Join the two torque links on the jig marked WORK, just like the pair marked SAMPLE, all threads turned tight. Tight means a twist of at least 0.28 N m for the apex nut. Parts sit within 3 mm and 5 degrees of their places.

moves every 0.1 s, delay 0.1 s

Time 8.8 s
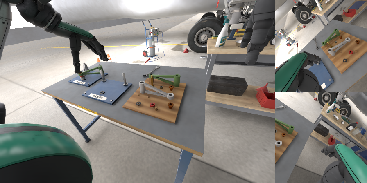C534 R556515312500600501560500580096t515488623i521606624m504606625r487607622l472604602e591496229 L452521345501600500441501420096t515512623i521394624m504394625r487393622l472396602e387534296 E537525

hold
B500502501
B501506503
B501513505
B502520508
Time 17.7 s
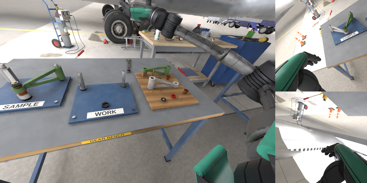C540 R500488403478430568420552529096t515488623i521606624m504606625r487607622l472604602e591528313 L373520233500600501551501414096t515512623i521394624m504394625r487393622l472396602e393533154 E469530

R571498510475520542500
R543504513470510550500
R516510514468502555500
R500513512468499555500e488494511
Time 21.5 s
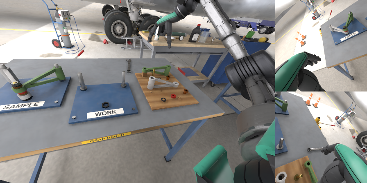C540 R528529395500600500422500563096t515488623i523606624m506606625r490540567l479538563e581524319 L373520233500600501551501414096t515512623i521394624m504394625r487393622l472396602e393533154 E469530

R501512500t500510501i501487501m500490500r500500499 L509504511503504500500m500505500
R500522500500498500500t500511501i500486501m500488500 L517507522505507500500i500505501m500505500r500505500l500503502
R500532500500491501500t500512500i500488500m500488500 L524510532507509501500t500494500i500506500m500505500r500505500l500504502
R500536500500481501500t500512500i500488500m500488500 L529513538508511501500t500494500m500505500r500505500
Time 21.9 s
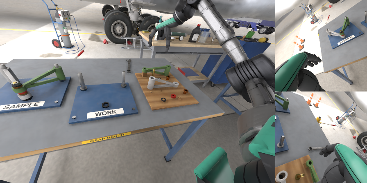C539 R528536395500600500421500561081t515498624i524592626m506596625r490540566l478539560e583526318 L378522240500600506545505411094t515508624i521400625m504399625r488399622l472399604e393534154 E469530

R500535501500472500500t500513500i500489500m500488500 L530514540509512501500t500494500i500504500m500505500r500505500l500503502
R499533501501472500500t500514500i500489500m500488500 L530514540510513501500t500494500i500505500m500505500r500505500
R499534500500480500500t500512500i500490500m500488500 L530514540510513500500t500494500i500505500m500505500r500505500l500502501
R500533500500490500500t500510500i500495500m500490500 L530514540510513500500t500494500i500505500m500505500r500505500l500505502
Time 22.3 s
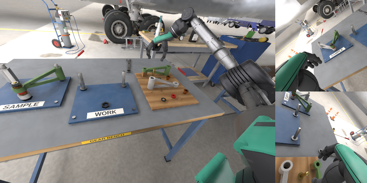C540 R528551395500600500404500529051t515513624i524578626m506581625r490540566l478539560e581531319 L390528257500598518529517406079t515500624i521406625m504405625r488405622l472403606e392534156 E469530

R500527500t500502500i500496500m500495500e505507496 L531513540510512500500t500494500i500505500m500505500r500505500l500505502
R500518500t500502500m501497500e506502496 L531514540510512501500t500494500i500505500m500505500r500505500l500505502
R501508499i500497500e504500498 L530514540510512501500t500495500i500505500m500505500r500505500l500506501
R500502499t500508499i500495499m500495499r500500498l501500498 L530514540510513500500t500495500i500505500m500505500r500505500
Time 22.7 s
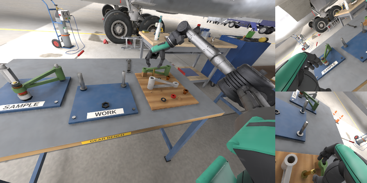C540 R528561396500600500403500524039t515519624i524573626m506574625r490540566l478539560e582534319 L403534275502595531512530405066t515493624i521413625m504411625r488411622l472410609e388531161 E469530

Rt500502500i500500499m500499500r499500500l501500500 L529514541510513500500t500495500i500505500m500505500r500505500l500504500
Ri500501500r500500501 L529514541510512501500t500495500i500505500m500505500r500505500l500504500
Rr500500501l500500501e500500500 L529514540510512501500t500496500i500505500m500505500r500505500l500504500e490485530
L529514540510512500500t500496500i500505500m500505500r500505500l500504500e491483533
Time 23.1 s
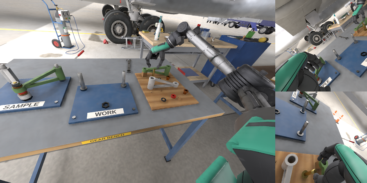C540 R528561395500600500403500524035t515522624i524572625m506572625r490540566l479539559e582534318 L415540293508591542494542410054t515487624i521419625m504417625r488417622l472416609e384527171 E469530

L528513540510512501500t500496500i500505500m500505500r500505500l500504500e492482536
L528516540510512501500t500496500i500505500m500505500r500505500l500504500e494482541
L526518538509511501500t500496500i500505500m500505500r500505500l500504500e496484541
L523522533508509500500t500496500i500505500m500505500r500505500l500504500e498490540
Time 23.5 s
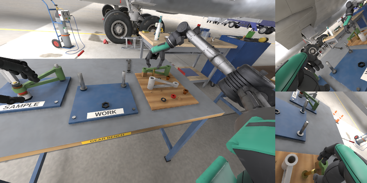C539 R528561395500600500403500524036t515521624i524572625m506572625r490540566l479539560e582534318 L427546310515585551478553418044t515483624i521425625m504423625r488423622l472422609e380519186 E469530

L519527528506508500500t500496500i500505500m500505500r500505500l500504500e497502536
Re500499500 L515530522505506500500t500496500i500505500m500505500r500505500l500504500e497515530
L509533517503504500500t500496500i500505500m500505500r500505500l500504500e497524523
L506532512502502500500t500496500i500505500m500505500r500505500l500505500e498525517
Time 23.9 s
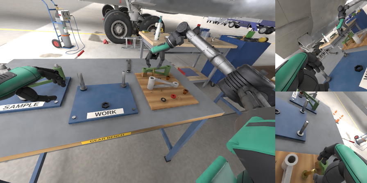C540 R528561395500600500403500524036t515521624i524572625m506572625r490540566l479539560e582534318 L435557321520581556470559425033t515478624i521431625m504429625r488429622l472426609e379519201 E469530

L504532508t500496500i500505500m500505500r500505500l500505500e500516515
L502530506t500496500i500505500m500505500r500505500l500505500e500507511
L501524504t500496500i500505500m500505500r500505500l500505500e502503511
L501518502t500496500i500505500m500505500r500505500l500506500e501501508
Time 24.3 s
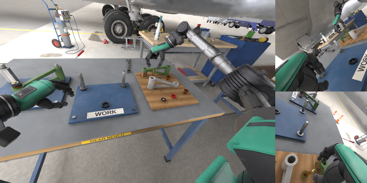C540 R528561395500600500403500524036t515521624i524572625m506572625r490540566l479539560e582534318 L436570325521580556469560426023t515474624i521437625m504435625r488436622l472432609e379525208 E469530

L501509501t499496500i500505500m500505500r500505500l500506500e501500505
Lt499496500i500506500m500505500r500505500l500506500
L500498500t500495500i500506500m500505500r500505500l500506500
Lt500495500i500506500m500505500r500505500l500506500
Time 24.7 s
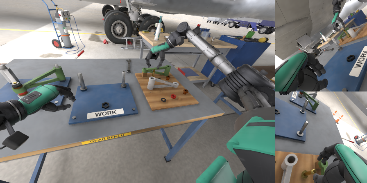C539 R528561396500600500403500524036t515521624i524572625m506572625r490540566l479539560e582534318 L436574326521580557469560426012t515469624i521443626m504442625r488442622l472440609e379526210 E469530

Lt500495500i500506500m500505500r500505500l501506500
Lt500495500m500505500r500505500l501505500
Rt500501500i500499500m500499500 Lt500495500m500504500
R502509499t500505500i500495500m500495500 Lt500495500
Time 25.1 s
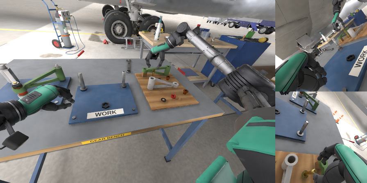C539 R528561395500600500403500524036t515521624i524572625m506572625r490540566l479539560e582534318 L436574326520580557469560426000t515463624i521449626m504448626r488448622l473447610e379526210 E469530

R505525498 Lt500495500
R506534498t500505500i500495500m500495500 Lt500495499i500503499m500502499
R504532499t500504500i500495500m500495500 Lt502483493i499509496m500505497
R500525499t500504500i500495500m500495500 Lt502484494m500504498
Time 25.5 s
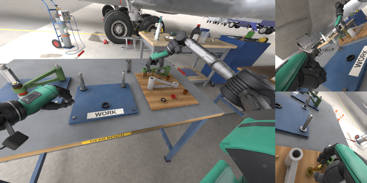C539 R529572395500600500403500524025t515527624i524567625m506567625r490540566l479539560e585537317 L436574326520580557469560426000t515460625i521449626m504450625r488449622l473447610e379526210 E469530

R500517500t500504500i500495500m500495500 Lt501491496i500506497m500502499
R500509500t500504500i500495500m500495500 Lt501498499i500503499m500500501
R500504500t500504500i500495500m500495500 Lt501499499i500502499
Rt500504500i500495500m500495500
